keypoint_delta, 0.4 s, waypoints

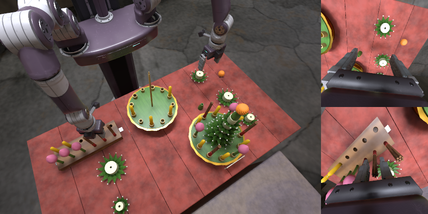R -292 745 246, 0 100 -1, 100 0 0, 32. L 246 657 597, 0 100 0, 86 0 50, 94. Base. Camera 1662, 0 89 47, 100 0 0

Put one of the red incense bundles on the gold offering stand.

R500500500532499500469499500 L501500500 B501500500
